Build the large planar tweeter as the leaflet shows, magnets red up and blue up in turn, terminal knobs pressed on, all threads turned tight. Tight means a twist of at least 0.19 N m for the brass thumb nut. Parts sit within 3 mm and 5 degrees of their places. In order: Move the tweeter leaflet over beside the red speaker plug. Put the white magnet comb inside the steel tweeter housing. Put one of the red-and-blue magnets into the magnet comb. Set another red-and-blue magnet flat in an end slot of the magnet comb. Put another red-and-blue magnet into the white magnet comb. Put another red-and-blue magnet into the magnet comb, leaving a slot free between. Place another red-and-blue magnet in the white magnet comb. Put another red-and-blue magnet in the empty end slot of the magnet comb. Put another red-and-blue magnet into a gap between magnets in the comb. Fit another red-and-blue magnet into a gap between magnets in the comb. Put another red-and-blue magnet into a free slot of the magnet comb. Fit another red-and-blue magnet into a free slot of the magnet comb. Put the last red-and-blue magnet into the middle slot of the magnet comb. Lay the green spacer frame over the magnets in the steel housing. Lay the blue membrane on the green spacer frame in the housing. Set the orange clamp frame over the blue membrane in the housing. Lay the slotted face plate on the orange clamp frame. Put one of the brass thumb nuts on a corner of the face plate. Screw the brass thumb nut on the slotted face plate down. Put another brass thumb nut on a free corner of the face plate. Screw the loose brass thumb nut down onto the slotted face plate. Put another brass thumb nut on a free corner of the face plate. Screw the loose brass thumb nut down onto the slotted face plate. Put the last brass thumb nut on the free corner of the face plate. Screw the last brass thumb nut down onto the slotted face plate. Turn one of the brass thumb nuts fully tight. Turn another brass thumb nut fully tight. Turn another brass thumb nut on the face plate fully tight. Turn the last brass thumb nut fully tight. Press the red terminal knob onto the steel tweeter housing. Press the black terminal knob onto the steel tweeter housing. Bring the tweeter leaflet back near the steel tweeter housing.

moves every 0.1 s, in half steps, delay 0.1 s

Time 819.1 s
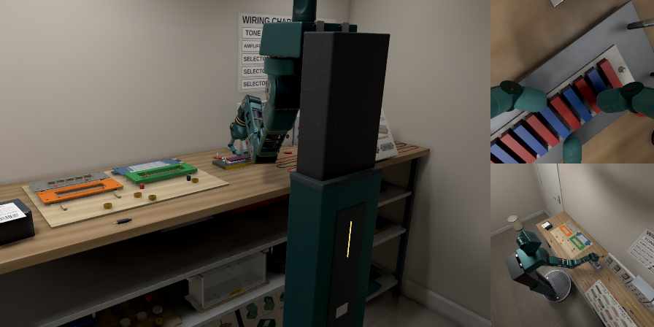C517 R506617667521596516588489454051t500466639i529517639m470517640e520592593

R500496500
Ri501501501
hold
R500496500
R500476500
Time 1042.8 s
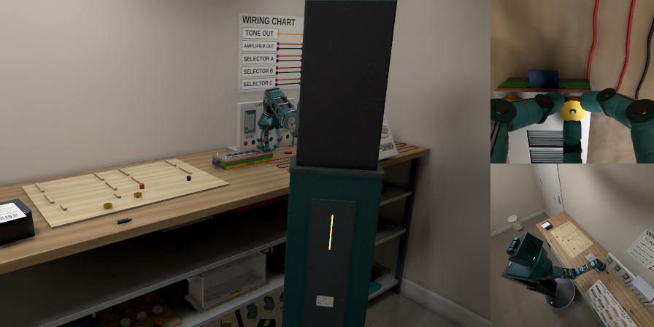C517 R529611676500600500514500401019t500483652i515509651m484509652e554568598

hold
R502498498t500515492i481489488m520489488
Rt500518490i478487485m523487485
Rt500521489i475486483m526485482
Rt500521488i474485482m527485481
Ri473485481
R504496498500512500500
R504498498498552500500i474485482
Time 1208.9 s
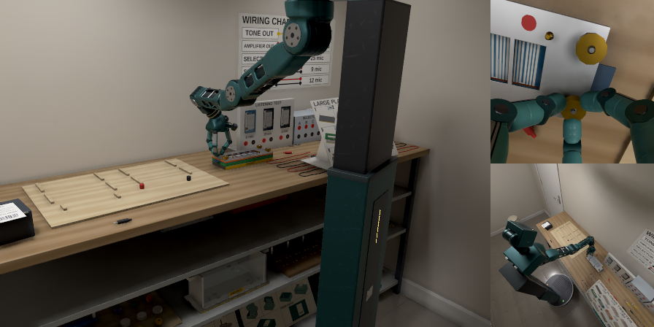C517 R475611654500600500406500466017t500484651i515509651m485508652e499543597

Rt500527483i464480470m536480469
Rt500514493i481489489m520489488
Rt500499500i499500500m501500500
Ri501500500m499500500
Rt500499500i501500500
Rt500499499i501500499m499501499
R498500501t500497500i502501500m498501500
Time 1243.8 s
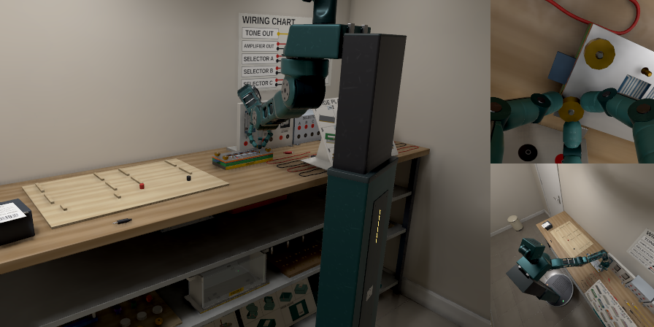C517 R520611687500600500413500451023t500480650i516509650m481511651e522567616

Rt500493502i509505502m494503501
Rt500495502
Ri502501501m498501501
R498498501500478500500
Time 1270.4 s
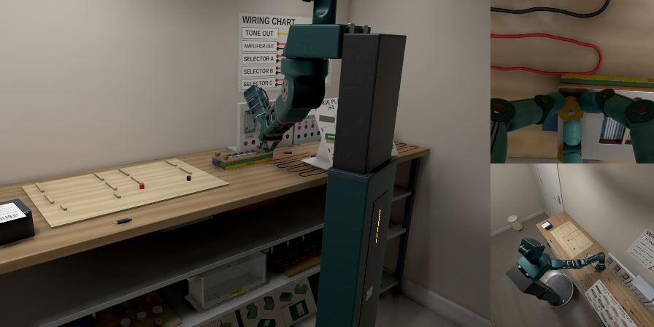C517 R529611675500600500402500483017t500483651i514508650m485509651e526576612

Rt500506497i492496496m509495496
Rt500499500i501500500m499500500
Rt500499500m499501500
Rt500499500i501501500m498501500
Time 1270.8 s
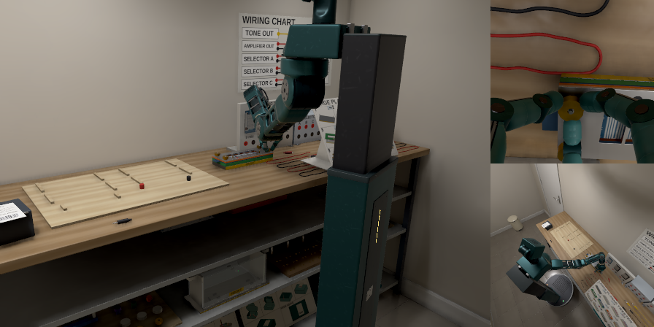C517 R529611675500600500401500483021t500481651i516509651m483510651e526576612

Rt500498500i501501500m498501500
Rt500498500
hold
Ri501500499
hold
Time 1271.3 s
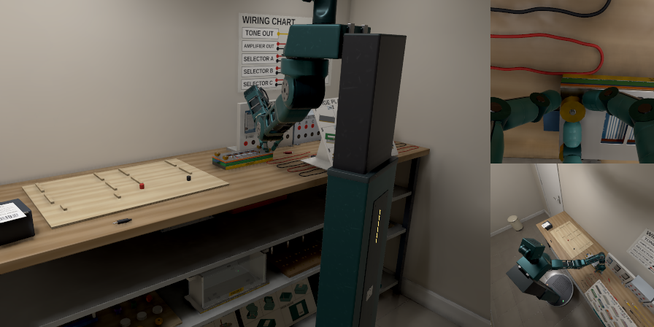C517 R529611676500600500401500483025t500479651i518510651m481511652e526576612

R499500498500496500500
R497498499500472500500
R498498501500448500500t500499500i502501501m499501500
R500498500500438500500t500497501i503502502m498501501
R502498499500436500500t500497501m497501501
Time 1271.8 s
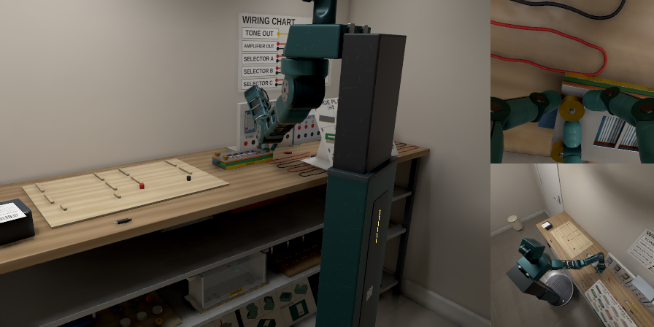C517 R529611676500600499409500458027t500478651i519511651m481511652e527581609

R500500500501436502500i502501501
R500500500501436502500
R502500499500436500500t500499500i501501500
R502500499500436500500
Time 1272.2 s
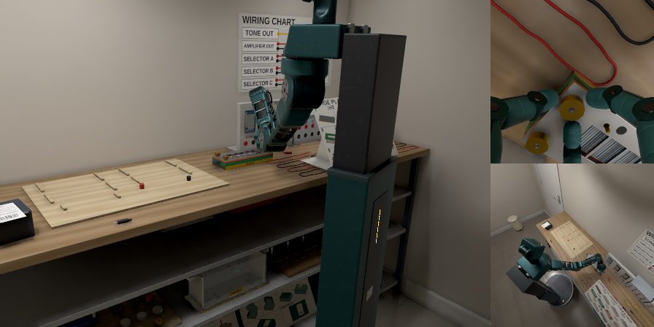C517 R529611676500600500440500420032t500476652i521512652m479512652e530587605

R500500500501436502500
R500500500501440502500
R500500500500462500500
R500502500
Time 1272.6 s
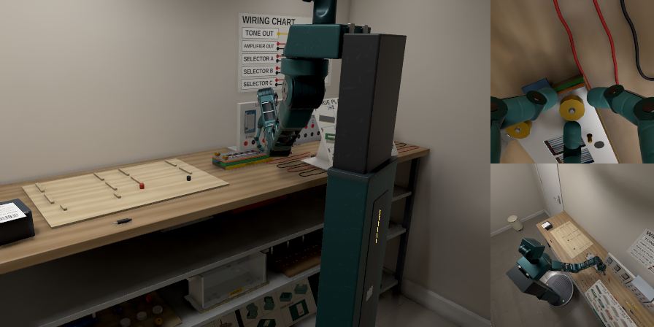C517 R529611675500600500481500402033t500475652i522513652m479512652e534589604

R500502500
Rt500502500i498499500m502499500
Rt500507500i493496500m507496500
Rt500504501i497499500m502499500
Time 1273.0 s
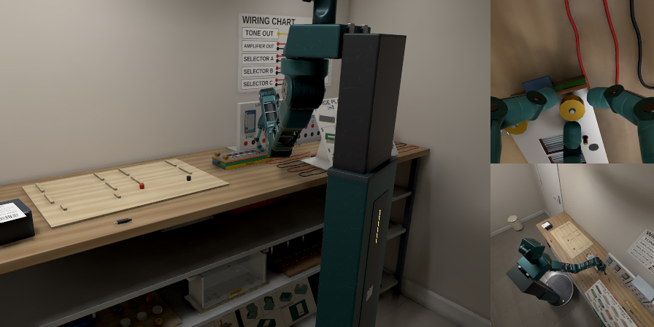C517 R529611675500600500483500402031t500476652i521512652m480512652e534589604

Rt500508497i489494495m512493495
Rt500519490i476486485m524486484
Rt500527484i468482476m533481475
R500498500500504500500t500525485m531482476
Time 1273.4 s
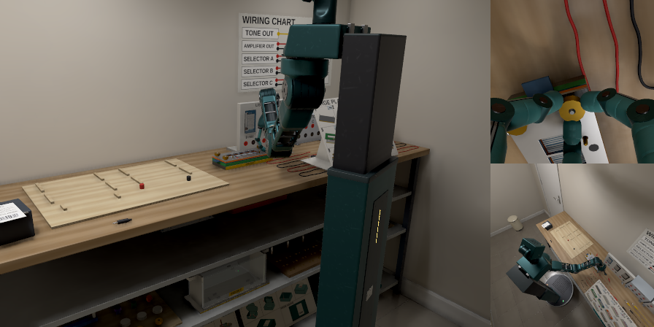C517 R529611676500600500482500402018t500482651i515509651m485508651e534590604

R502498499500522500500t500524486
R502498499500542500500t500526483i467481473m533481473
R501498497500554500500t500528482i466480471m534480471
R499498498500556500500i467481472m535480470
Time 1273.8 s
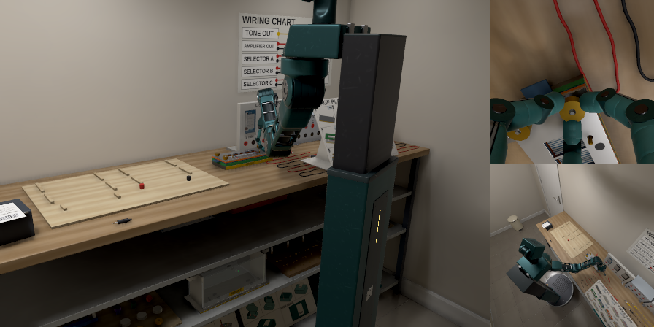C517 R529611675500600499462499407016t500483650i513508650m485509651e532588604

R496498501500554500500t500526483i468482473
R497498502502554499500
R497500502501556497500
R497498502499556498500
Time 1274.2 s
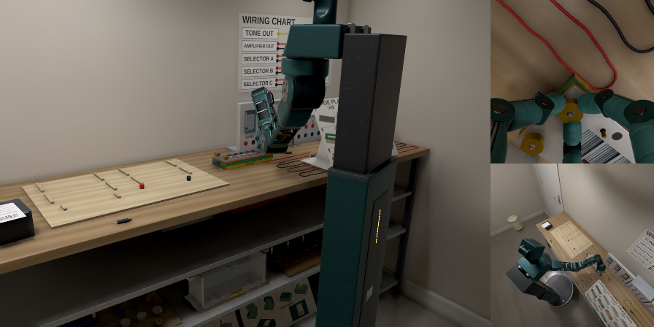C517 R530611675500600500429500430016t500484650i513507650m484509651e529585607

R498498504500556500500i469482474m537478468
R502500503502556499500m534480471
R504500502502556499500
R506500501499554498500
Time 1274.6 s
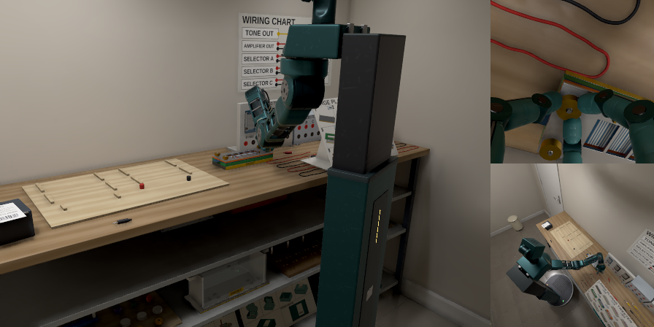C517 R528611675500600500407500463016t500480651i513507650m487507650e526579610

R507500503497536499500t500530482m532481472
R507500500
R505500497500506500500t500529482i467480472m532480472
hold
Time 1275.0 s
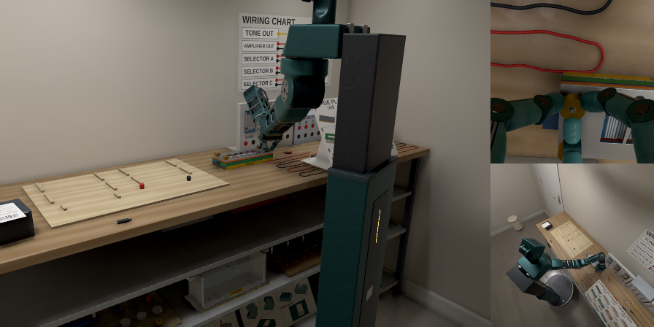C517 R529611676500600500402500482016t500483650i515509650m487507650e526576612

hold
R502498499500500500500
hold
hold
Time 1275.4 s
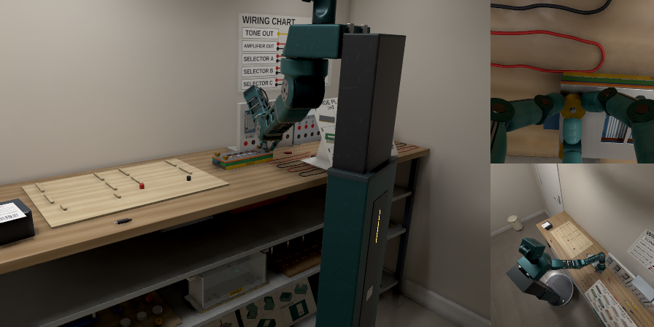C517 R529611676500600500402500482016t500483650i516509651m487507650e526576612

Rt500527483i465479471m532481472
R500500500500500500500
hold
hold
hold
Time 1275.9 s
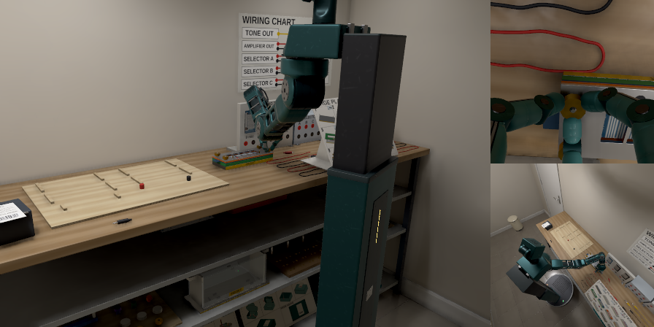C517 R529611676500600500402500481017t500482651i516509651m487507650e526576612

Rt500525485i467479473m530482475
Rt500513494i482489490m516490490
Rt500499500i499500500m501500500
Ri501500500m499500500
R502500499t500499500i501500500m499501500
Rt500499499i501500499m499501499
Rt500498499
Ri501500500
Rm499500500
R499498498500486500500t500501500
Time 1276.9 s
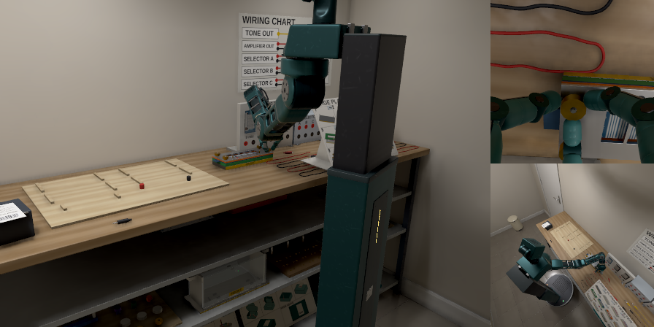C517 R529611676500600500402500482024t500479650i519511651m484509650e526576612

R499498496498460501500
R499498496498442501500
R502498499500436500500
R502500499500434500500m501499500
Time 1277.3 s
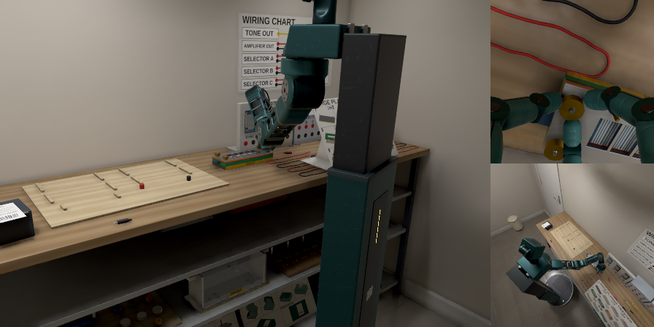C517 R529611676500600499416500446024t500480650i519511651m483510651e527582609

R502500499500436500500
R500500500501436502500
R500500500501436502500m502499499
R500500500500436500500
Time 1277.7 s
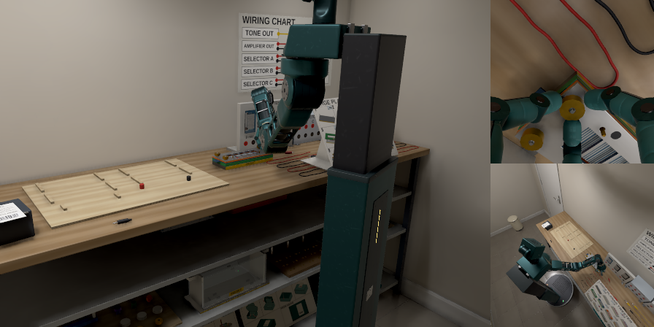C517 R529611676500600500451500413024t500480650i519511651m483510651e531587605

R501500497500436500500
R502500499501452502500m502499499
hold
R502502499
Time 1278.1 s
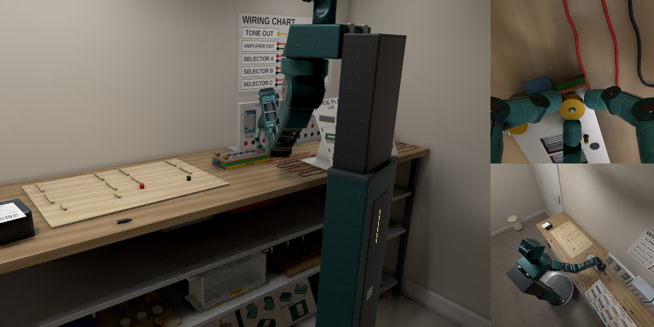C517 R529611676500600500483500402024t500480650i519511651m484509650e534589604

R500502500500500500500t500497502i502501501m498501501
Rt500501502i497498501m497502502
Rt500506502i493496501m496502502
Rt500510496i485491493m515492493
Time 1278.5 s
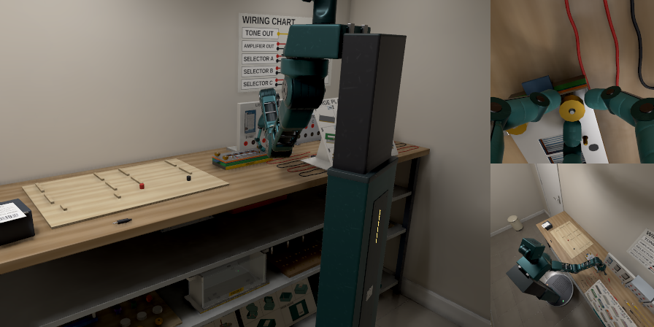C517 R529611676500600500483500402024t500481652i517510652m481511652e534590604

R500500500t500514492i481489488m522487488
Rt500516492i479488487m522487489
Rt500516492
R500498500500514500500t500517492i479487487m521488488
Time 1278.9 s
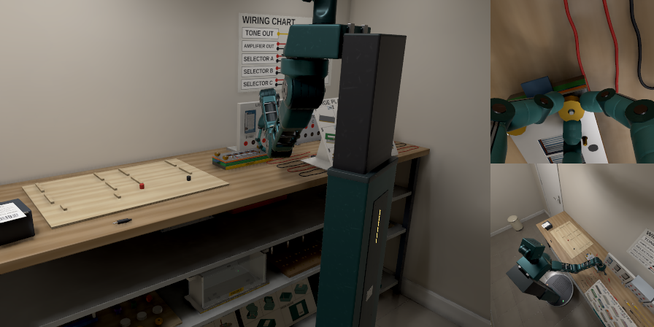C517 R529611675500600500483500402018t500482651i515509651m485508651e534590603

R500500500500536500500t500518491i478487486m522487486
R500500500500550500500t500519490i477486485m523486485
R501500502499554498500
R501502502499556498500t500522488i477485484m524486484
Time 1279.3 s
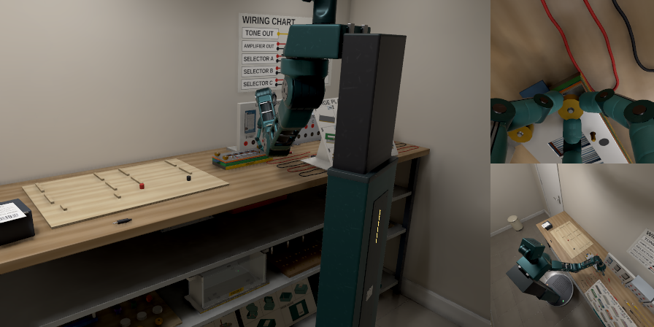C517 R529611675500600500452499412017t500481652i514508651m486508651e531588605

R503502501500556500500i476485483m525485483
R502502499500556500500t500522488i474483481m526484482
R501500497499556498500i471481479m526484481
R498500497499556498500t500522487i471481478m529483479
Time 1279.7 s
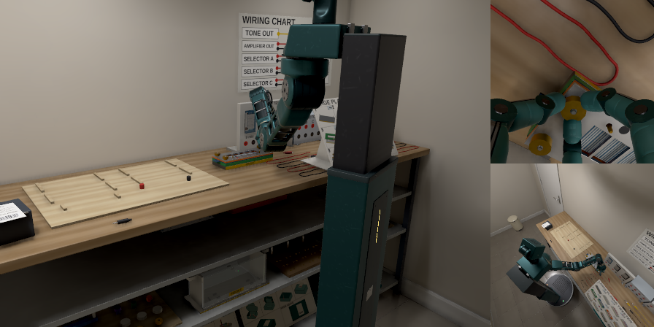C517 R529611675500600500421500439017t500484651i514508651m484509652e528584608

R497502499499554498500i472482479m532481476
R497502502500554500500t500522487i472482479m533480475
R498502501500556500500t500523486i472481477m534480473
R501502502499542498500t500526484i471481477m532481474
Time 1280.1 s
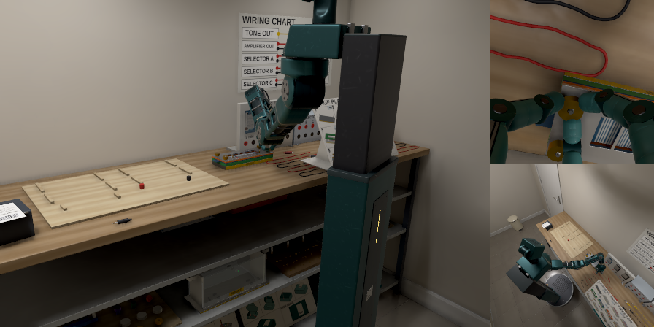C517 R529611675500600500403500474016t500481652i513508651m486508652e526578611

R504502499499520498500t500529483i471481477m531481474
Ri471480476m531481474
Rt500530482i470480475m532480473
R502500499500500500500i469479474m533480472
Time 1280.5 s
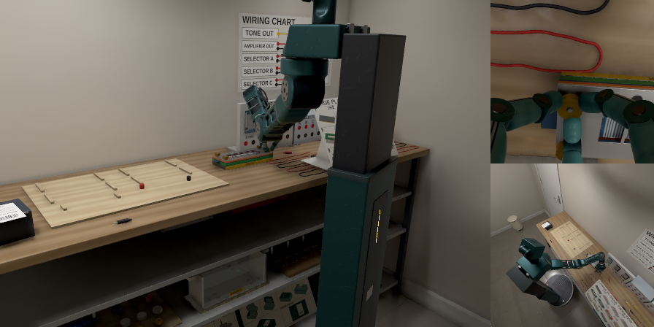C517 R528611676500600500402501481016t500481652i513508651m487508651e526576612

Rt500531481i469478473m533479471
Rt500532480i468478472m533479470
Ri468477472m534478470
Ri469477472m533478470
R500500500500500500500i469477472m533478470
Ri469477472m533478470
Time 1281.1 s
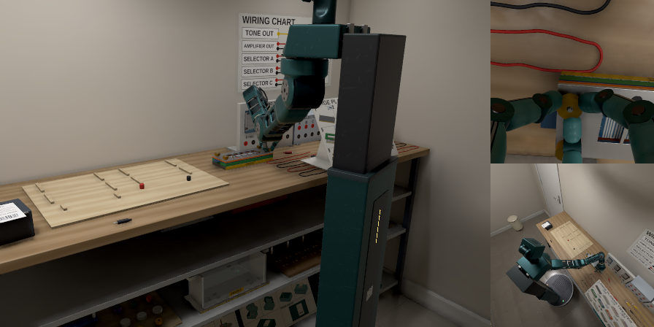C517 R528611676501600500402501480016t500481652i513508651m487507651e525577612

Ri469476472m533478470
Ri469476472m533478470
Rt500522488i478484484m523484483
Rt500506498i494496497m506496497
Rt500499500i501500500m499500500
Rt500499500m499501500
Rt500499500i501501500m499501500
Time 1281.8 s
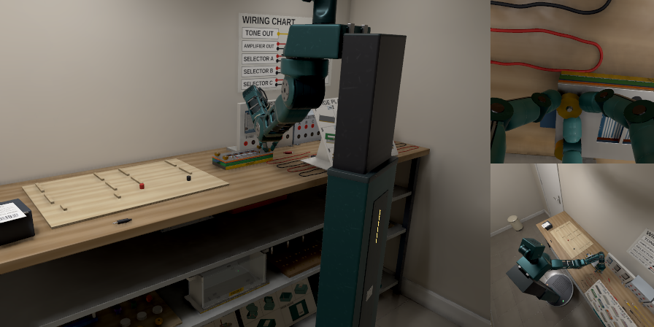C517 R528611676501600501402501480020t500479652i515509652m486508652e525576612

Rt500498499i501501499m499501499
Rt500496499i503502499m497501499
hold
Rt500499500i503502500m497502500
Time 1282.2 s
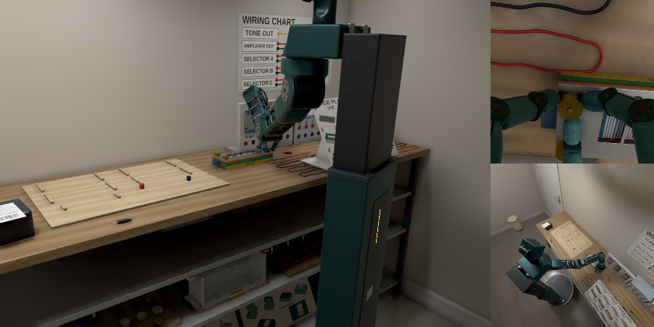C517 R528611676501600500402501480026t500475651i517510651m483510651e525576612

Rt500501501i503502501m496502501
Rt500501501
Rt500500501i502501502m497502501
Ri502501501
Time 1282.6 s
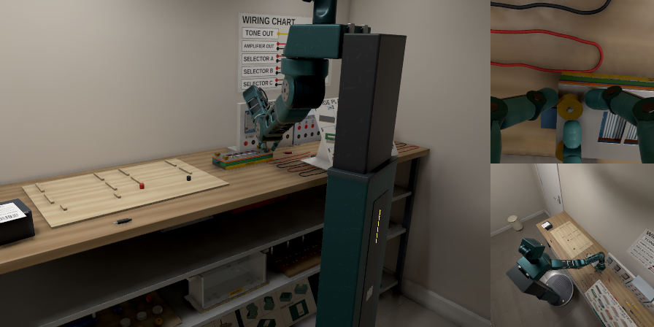C517 R528611676501600500402501480032t500475652i521512652m479512652e525576612

hold
hold
R501474504503496501500t500501500i499500500
R493452504504484499500t500505498i494497498m505497498
R464450483503456498500t500510496i488493495m512493495
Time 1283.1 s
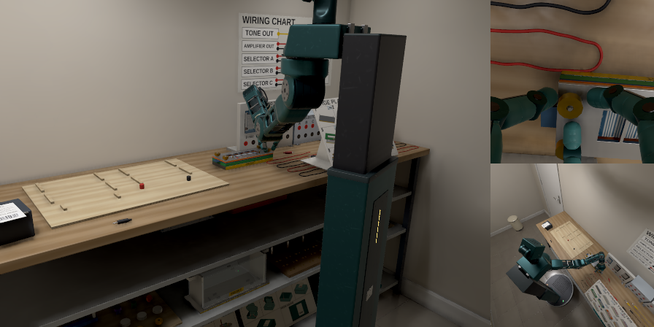C517 R528607676501600502403501478032t500476653i521512652m478512652e525575612

R434464453501430497500t500500501i500500501m500500501
R417482431497418499500t500496502
R414498423493416500500t500495502
R416508426493414500500
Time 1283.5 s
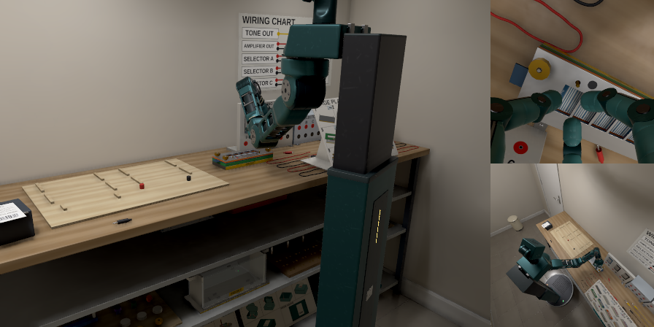C517 R514601665500600502426502432027t500477652i518511652m481511652e518586603

R421514437496416501500
R440522454498434501500
R461526471498458501500
R481518486498480501500
